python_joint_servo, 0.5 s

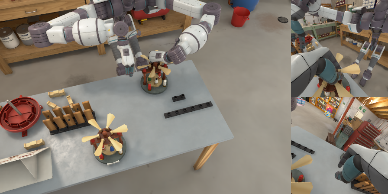R joints 151 57 -97 128 71 -90 85, 654 -204 273, 4 -1 -100, 96 -27 4, 7, tips 21 39 154, 23 78 155, 9 54 93. L joints 132 31 -93 95 142 -89 -48, 580 10 205, -40 24 -88, 50 86 0, 0, tips 23 -46 153, 24 -71 155, 9 -56 79. Torso joints 324. Base. Camera 1475 -479 1299, -50 23 -83, 42 91 0
right.servo_j([2.628, 1.000, -1.699, 2.241, 1.240, -1.573, 1.490])
right.gripper.move(0.007)
right.move_thumb(0.021, 0.039, 0.154)
right.move_index(0.023, 0.078, 0.155)
right.move_middle(0.009, 0.054, 0.093)
left.servo_j([2.305, 0.542, -1.631, 1.655, 2.477, -1.555, -0.830])
left.gripper.move(0.000)
left.move_thumb(0.023, -0.046, 0.153)
left.move_index(0.024, -0.071, 0.155)
left.move_middle(0.009, -0.056, 0.079)
torso.move(0.324)
base.move(0.000, 0.000, 0.000)

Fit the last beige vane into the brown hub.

right.servo_j([2.630, 1.000, -1.698, 2.241, 1.241, -1.574, 1.490])
right.move_thumb(0.022, 0.039, 0.154)
right.move_index(0.023, 0.078, 0.154)
left.servo_j([2.324, 0.648, -1.581, 1.808, 2.360, -1.379, -0.902])
left.gripper.move(0.001)
left.move_thumb(0.023, -0.044, 0.153)
left.move_index(0.024, -0.073, 0.155)
